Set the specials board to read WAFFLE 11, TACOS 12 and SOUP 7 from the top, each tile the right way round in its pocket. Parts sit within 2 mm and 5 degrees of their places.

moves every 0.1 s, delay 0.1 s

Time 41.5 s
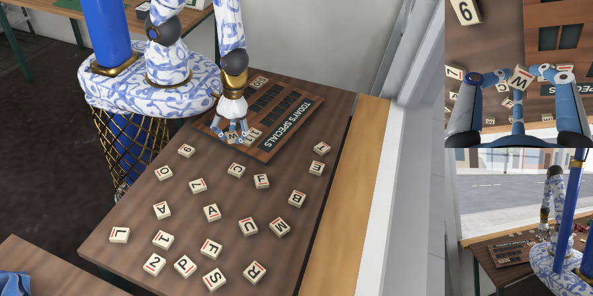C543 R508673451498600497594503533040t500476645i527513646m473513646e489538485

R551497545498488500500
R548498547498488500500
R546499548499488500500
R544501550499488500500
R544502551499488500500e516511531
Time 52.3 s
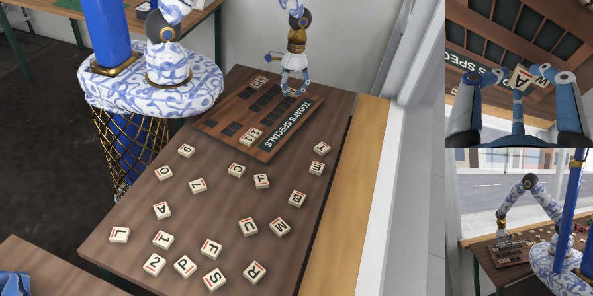C543 R561675513500599487564510577042t500473645i528514646m474512646e508551523

R501500503
hold
hold
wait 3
R501511499502499501500
R501521499503498503500
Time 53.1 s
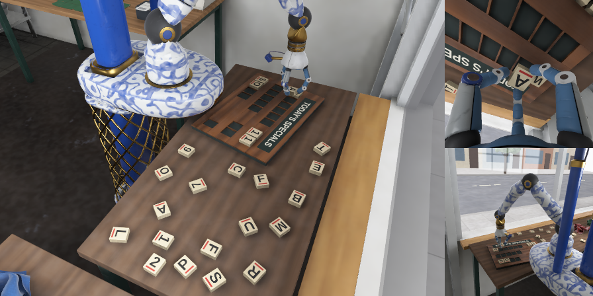C543 R562675515502599487560509579042t500473645i528514646m474512646e508551523

R501520498
R500513499
R500506501
R500502501
R500500503501500500500
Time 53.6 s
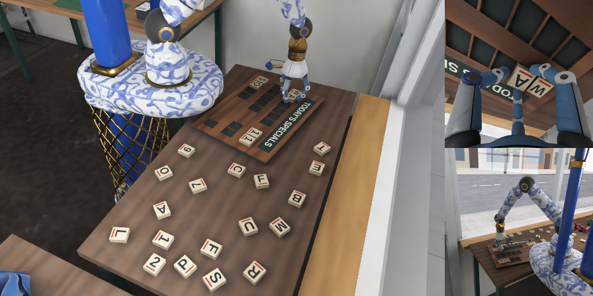C543 R562683515499599490559509580042t500473645i528514646m474512646e514556522

R499500504502500500500
R500501502505500500500
R500502500508500501500
R500503498508500501500t500497500i498501499m504502499
R500503498507500501500t500492501i504505500m498505500
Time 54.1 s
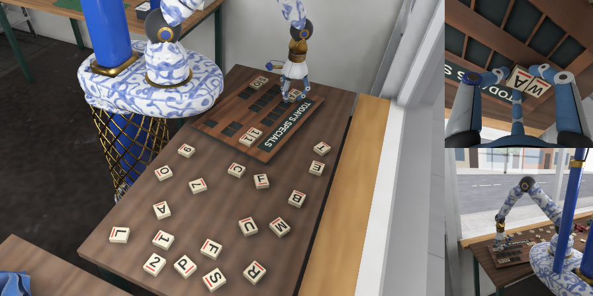C543 R562684516499600496559504581041t500473645i526513646m472511646e515556518

Rt500489501i507507501m494507501
R500502499t500491501i507506501m493508502
Rm492509502
Ri503502500m492510502
Rt500499500m491510502
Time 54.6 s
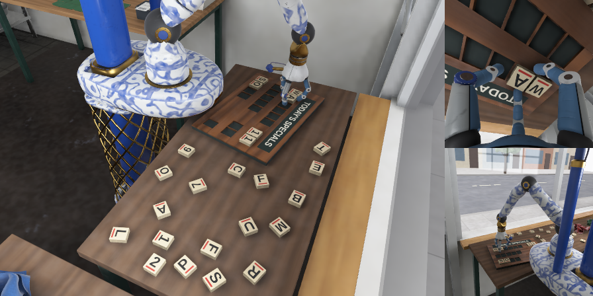C543 R562684515498600502559499581056t500462647i533519647m471515645e516556513

R500502500m491509503
Rm491508503
Ri499500500m491508503
R500498500m491507503
R500493500
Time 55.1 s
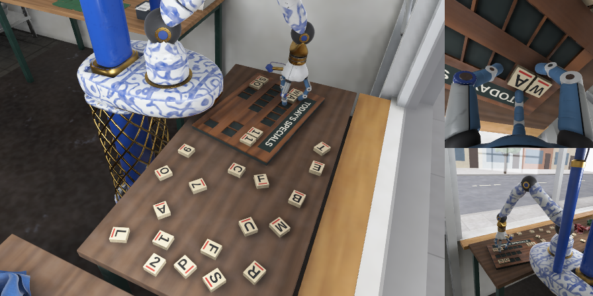C543 R562684515499600502559499581062t500461647i534520647m468519646e515555513

R499486497500503501500m494504501
R498480492500509501500m503497499
R494480483500519501500m506495498
R491486474500529500500m506495499
R488491465500540500500e489491497
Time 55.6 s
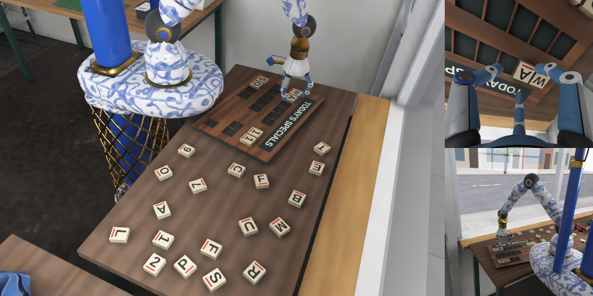C543 R561677512498600503569500572065t500461647i534520647m463523647e511551512

R486494458499549500500e491493497
R485496454499553501500m501499500e494494494
R484496452499554501500e496496492
R484497453499554500500e498498493
R484498454499554500500e500500494
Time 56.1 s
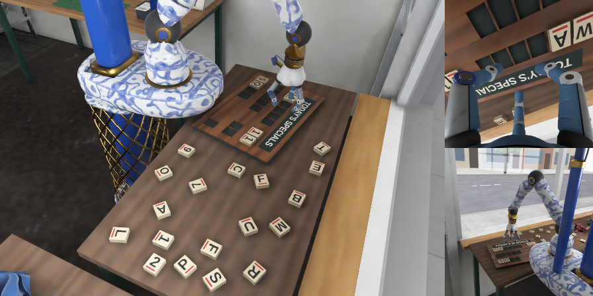C543 R554673490500600503600500493062t500461647i534520647m466520647e507547508

R484499453499554501500
R484500453499554501500
R484500453499554501500
R485501453499554501500
R485502453499554501500
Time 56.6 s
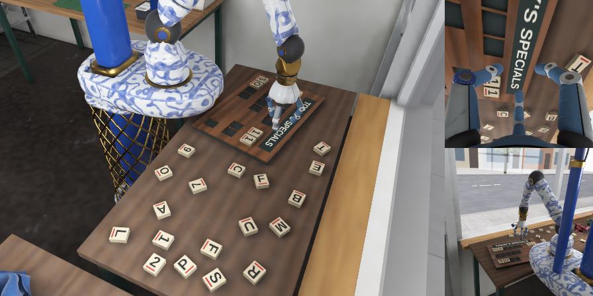C543 R545673465502600501549500413062t500461647i534520647m466520647e508548504

R484503453500555501500
R484504453500554500500e517518488
R484505453499554500500e518521487
R485505454499554501500
R484505453500554501500
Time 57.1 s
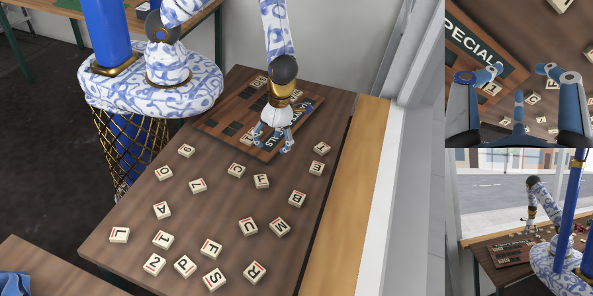C543 R537675440501600500453500412062t500461647i534520647m466520647e516557497

R486505457500549500500
R488505464500542500500
R491504474500532500500
R494503482499521500500
R497501490499511500500
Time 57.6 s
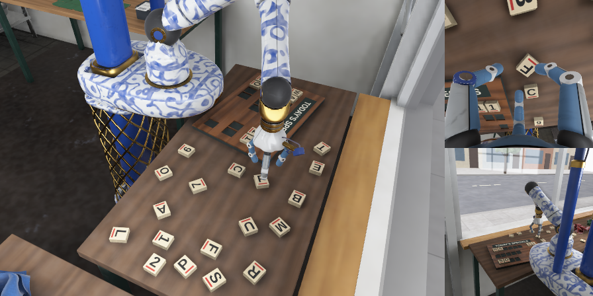C543 R530677420500600501403500475062t500461647i534520647m466520647e523568486

hold
R499500500500501500500
hold
hold
R500506500
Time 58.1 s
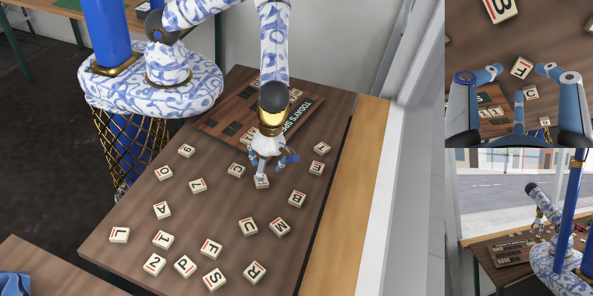C543 R529677417500600500401500485062t500461647i534520647m466520647e523569485

R501515500
R501520499e507514496
R500519499i500499500m501499500
R500514500t500506500i495497500m506496500
R500509500t500512500i490494500m510494500
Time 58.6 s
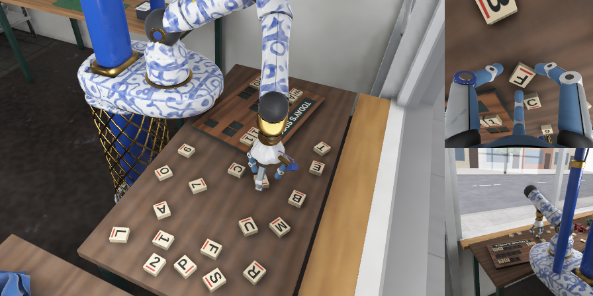C543 R529685417500600500401500485062t500461647i534520647m467520647e525574483

R500505500t500509500i493496500m507496500
R500502500t500504499i495497499m506497498
Rt500503498i493496497m507496497
Rm507496497
Rm507497498
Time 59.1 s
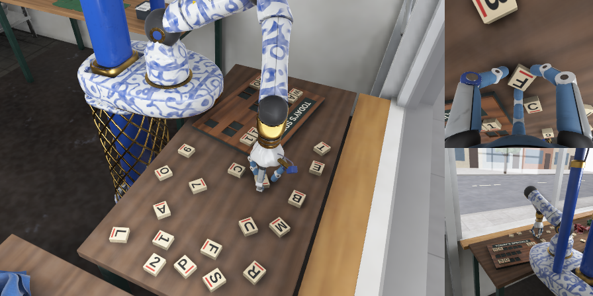C543 R529687417500600500401500485044t500472645i528514646m473514646e526575482

hold
R500498500i494499499
R500492500
R500486501500498500500
R501481505500493500500
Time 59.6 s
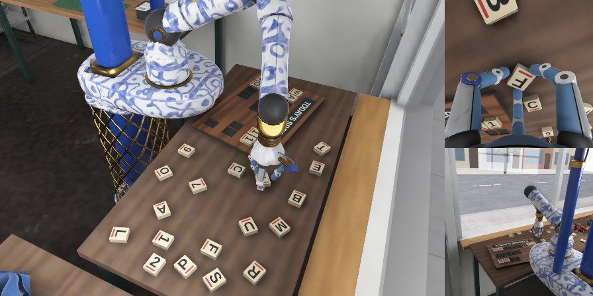C543 R529685417500600500401500485042t500473645i528513646m474513646e526574483

R503479512500486500500
R506477521501475500500
R508479528502464500500
R511486536502455500500
R512492541502449500500e488479520
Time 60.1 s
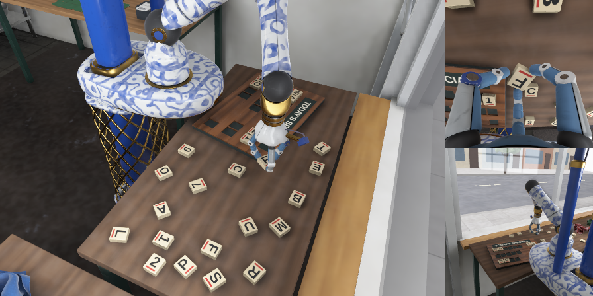C543 R532675427500600501417501444042t500473645i528513646m474513646e521564489

R513495543502446500500
R513495543502446501500
R513496542502446501500
R513497543502446501500
R513498543502446501500
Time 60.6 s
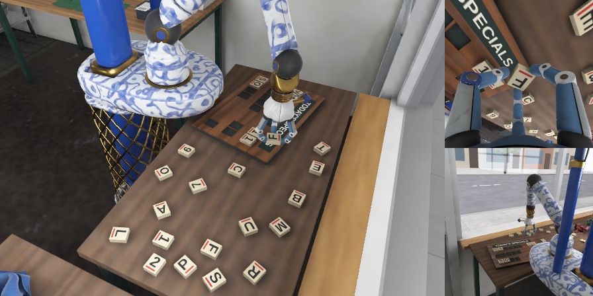C543 R539672450497600503500503400042t500473645i528513646m474513646e514553499

R512498544501446502500
R513499543501446502500
R513500543501446502500e494495517
R513501543500446502500
R512502544500447502500
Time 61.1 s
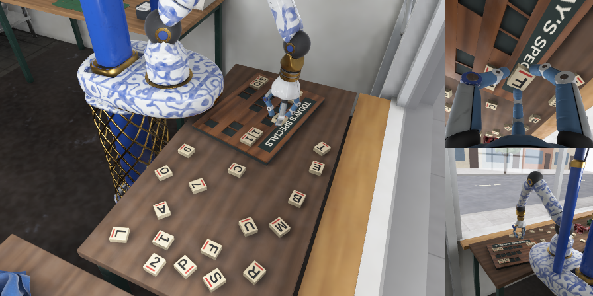C543 R546672472492600498584505446042t500473645i528513646m474513646e509549507

R512503543500447501500
R512503543500446501500
R512504543499446501500
R512504541499449501500
R510504535499456500500
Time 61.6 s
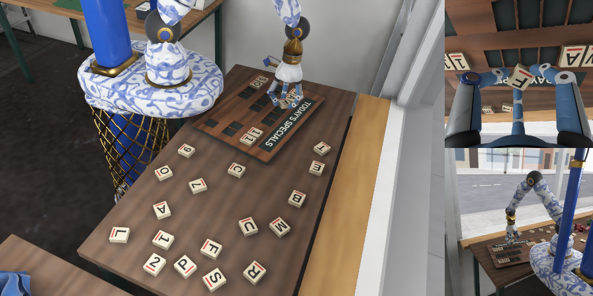C543 R552674495496599490591508540042t500473645i528513646m474513646e506547514

R508503529499464500500
R504502520500476500500
R503502512500485500500
hold
R500500501500498500500
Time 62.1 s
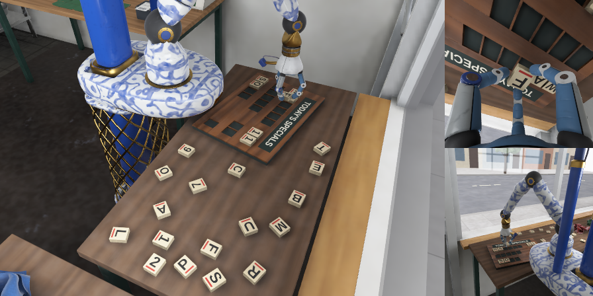C543 R556675507501599487561509579042t500473645i528513646m474513646e506548518

hold
hold
hold
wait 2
R501511500502499500500
R503521500
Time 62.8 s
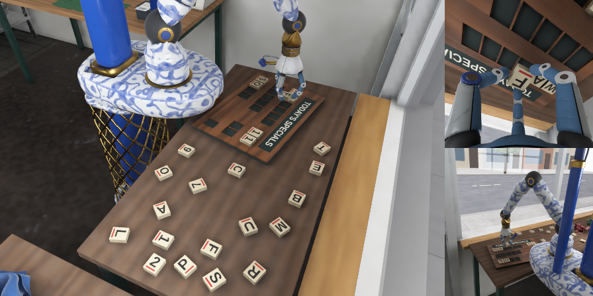C543 R556675507501599488560509579042t500473645i528513646m474513646e506548517

R503520500502499500500e513512501
R501512501e508507502
R499506501
hold
R500501503
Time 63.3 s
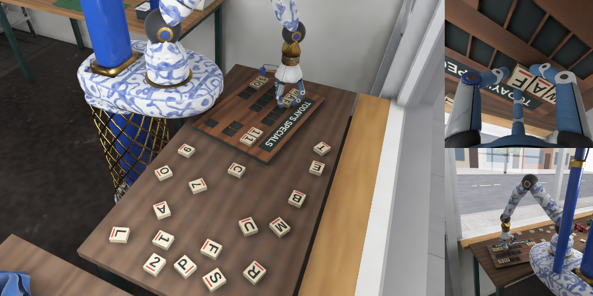C543 R556683507501600490559507580042t500473645i528513646m474513646e512552517

R500500504501500500500
R500501503505500500500
R500502500508500501500
R500503497508500501500t500497501i498501499m504502499
R500503497507500501500t500492501i503505500m498505500
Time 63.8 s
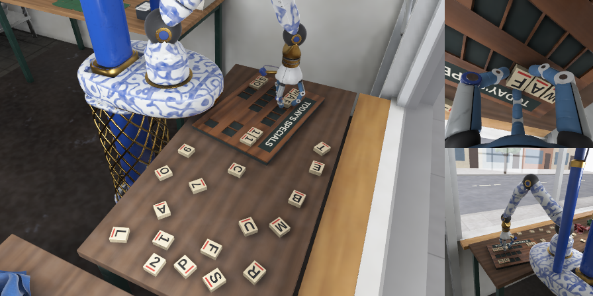C543 R557684508501600497559502580041t500473645i526513646m472512646e512552513

Rt500488502i507507501m494507501
Ri507506501m493508501
Ri506505501m492508502
Ri505504500m492508501
R500501500m492507502
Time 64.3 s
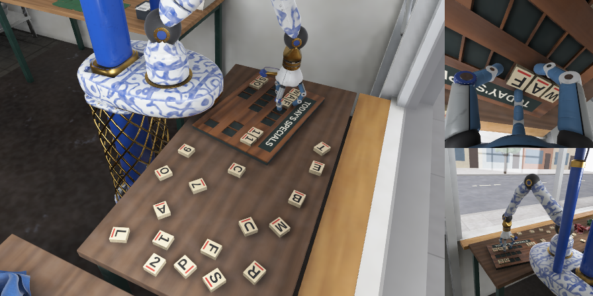C543 R557684508500600502559498580059t500461647i533519646m469517646e513553508

R500496500
R500489499i500499500m493505502
R497482493i498498500m499501500
R494479486m503498499
R489483474500499500500m504497499
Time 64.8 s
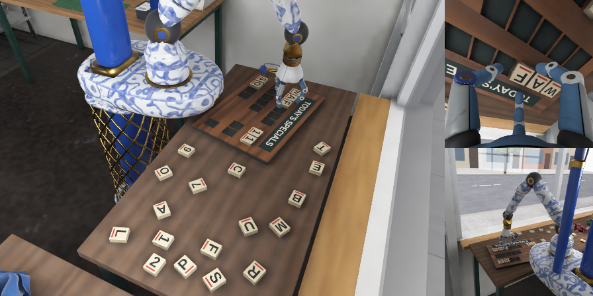C543 R556679506500600502559498581066t500461647i535520646m462523647e510550507

R484489464
R480493453500499501500
R476495445500498501500m501499500
R474497441
R474497442499499500500
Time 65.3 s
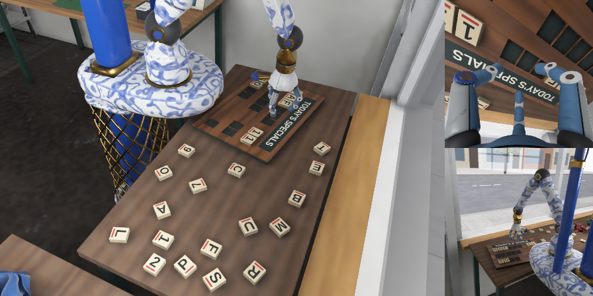C543 R546674483500600502557498582063t500461647i534520646m466520646e502544495

R475497442499499500500
R475498442499498500500
R474499441e488502474
R474499441499498500500e489503475
R475499442
